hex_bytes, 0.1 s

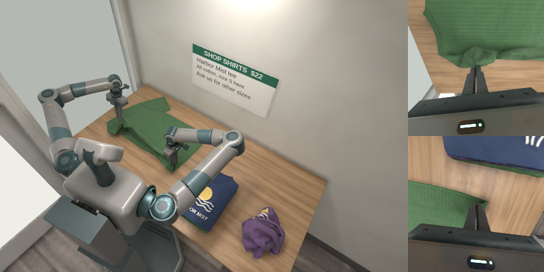R -131 1243 794, 0 100 0, -55 0 -83, 5. L -507 1158 1068, -9 98 -19, 90 0 -43, 5. Base. Camera 1319, 3 78 63, 100 -4 0

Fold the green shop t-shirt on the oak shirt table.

8017FA803800800800F438078028018017F8800FFF73B81A7FE
